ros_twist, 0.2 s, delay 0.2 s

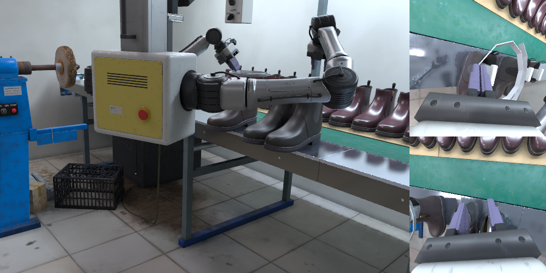R 515 -460 1039, 53 6 -85, -8 -99 -12, 36. L 591 -73 1000, 31 -52 -79, -38 -83 40, 1. Base. Camera -1003 -743 1136, 86 44 -26, 46 -89 3

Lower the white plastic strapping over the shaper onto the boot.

right_twist: {linear: {x: 0.000, y: 0.000, z: 0.000}, angular: {x: 0.00, y: 0.00, z: 0.00}}
right_gripper: {position: 0.036}
left_twist: {linear: {x: 0.001, y: 0.007, z: -0.137}, angular: {x: 0.00, y: 0.04, z: 0.00}}
left_gripper: {position: 0.000}
cmd_vel: {linear: {x: 0.000, y: 0.000}, angular: {z: 0.00}}
